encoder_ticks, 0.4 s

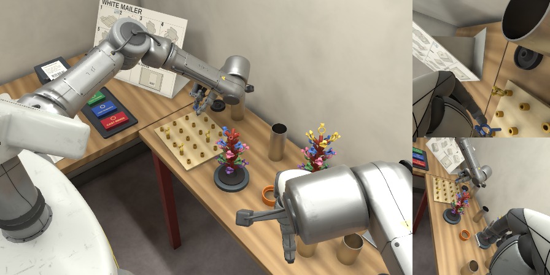R joints 80 96 -49 134 -71 64 -161, 388 -197 389, 0 0 -100, 71 70 0, 104, tips 9 -10 133, 25 112 135, 7 113 135, -11 113 131. L joints 86 46 -112 74 86 -95 104, 667 410 92, -53 12 -84, -30 -95 6, 7, tips 16 -34 134, 17 -65 136, 7 -48 73, -11 -44 64. Torso joints 721. Base. Camera 69 -405 960, 43 56 -71, 77 -64 -3
2963,3138,1493,3567,1241,2772,213,104,9,-10,133,25,112,135,7,113,135,-11,113,131,3028,2571,778,2890,3022,970,3236,7,16,-34,134,17,-65,136,7,-48,73,-11,-44,64,721,0,0,2048

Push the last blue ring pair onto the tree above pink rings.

2965,3137,1493,3565,1243,2775,213,104,9,-10,133,25,112,135,7,113,135,-11,113,131,3081,2672,805,3040,2942,1131,3037,0,17,-42,132,19,-57,134,7,-48,69,-11,-45,62,720,0,0,2048
